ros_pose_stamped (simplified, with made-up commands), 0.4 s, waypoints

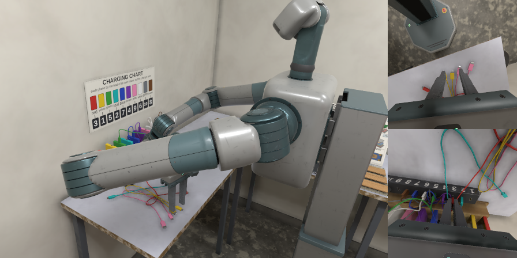R 661 0 75, 49 -1 -87, 0 100 0, 7. L 372 132 57, 0 -1 -100, 19 98 -1, 42. Base. Camera -48 805 733, 44 -80 -41, -86 -50 6
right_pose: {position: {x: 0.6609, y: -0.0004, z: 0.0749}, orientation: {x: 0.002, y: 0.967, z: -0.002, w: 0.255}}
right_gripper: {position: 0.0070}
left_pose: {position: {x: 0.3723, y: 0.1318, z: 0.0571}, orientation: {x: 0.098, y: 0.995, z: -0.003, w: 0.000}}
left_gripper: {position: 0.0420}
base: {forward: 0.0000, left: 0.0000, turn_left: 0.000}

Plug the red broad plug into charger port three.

right_pose: {position: {x: 0.6612, y: -0.0005, z: 0.0749}, orientation: {x: 0.002, y: 0.967, z: -0.003, w: 0.255}}
right_gripper: {position: 0.0000}
left_pose: {position: {x: 0.3724, y: 0.1317, z: 0.0571}, orientation: {x: 0.098, y: 0.995, z: -0.003, w: 0.000}}
base: {forward: 0.0000, left: -0.0001, turn_left: 0.000}
